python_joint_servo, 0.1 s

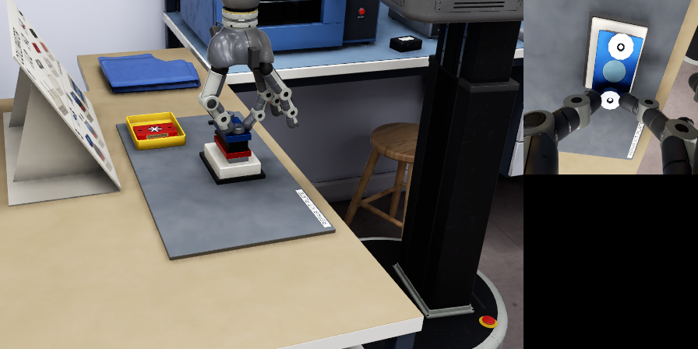R joints -74 64 -60 98 46 70 137, 537 310 958, 0 0 -100, -97 -24 0, 19, tips 0 -23 176, 30 95 176, 0 19 178, -30 95 176. Torso joints 885. Camera 765 1437 1458, -21 -86 -47, -97 22 3
arm.servo_j([-1.296, 1.118, -1.043, 1.716, 0.796, 1.216, 2.390])
arm.gripper.move(0.019)
arm.move_thumb(0.000, -0.023, 0.176)
arm.move_index(0.030, 0.095, 0.176)
arm.move_middle(0.000, 0.019, 0.178)
arm.move_ring(-0.030, 0.095, 0.176)
torso.move(0.885)

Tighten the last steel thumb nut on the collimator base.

arm.servo_j([-1.304, 1.129, -1.059, 1.718, 0.809, 1.232, 2.456])
arm.gripper.move(0.004)
arm.move_thumb(0.000, -0.017, 0.174)
arm.move_middle(0.000, 0.012, 0.175)
